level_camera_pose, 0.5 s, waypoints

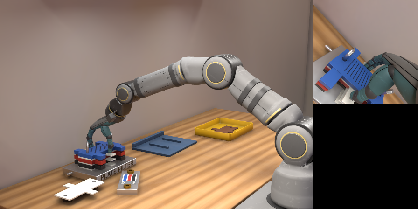R -178 465 1452, 0 100 -1, -83 0 55, 65, tips 12 1 104, 17 79 105, 3 80 105. Base. Camera 1337, 0 22 98, 100 0 0
R456616613500600499417500555065t500500500i500500500m500500500 B500500500

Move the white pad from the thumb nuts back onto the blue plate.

R455612612500600500417500555081t500483497i501516496m500519495
